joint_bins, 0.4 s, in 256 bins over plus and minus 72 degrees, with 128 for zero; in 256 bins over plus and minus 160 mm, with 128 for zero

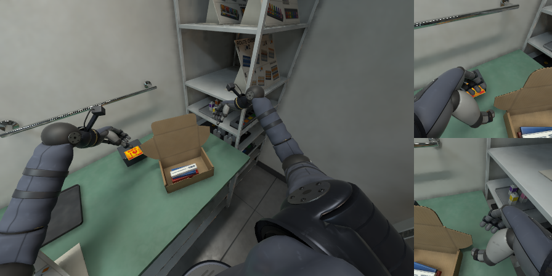R joints 26 49 7 94 63 -81 35, 577 -420 1043, 15 54 -83, 93 -36 -7, 47, tips 15 16 124, 21 78 126, 4 78 125, -12 78 122, -28 81 110. L joints 56 12 -37 85 42 -77 55, 649 -11 1045, -6 -56 -83, -100 0 7, 47, tips 15 -16 124, 21 -78 125, 4 -78 125, -12 -79 122, -27 -80 109. Torso joints 723. Base. Head -34 42. Camera 119 -47 1441, 62 -42 -67, -56 -83 0

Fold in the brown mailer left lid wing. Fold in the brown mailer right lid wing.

130 126 125 125 126 130 127 125 128 128 128 128 128 128 128 128 128 128 128 128 128 128 128 129 127 125 122 129 133 128 124 128 128 128 128 128 128 128 128 128 128 128 128 128 128 128 128 128 128 128 128 128
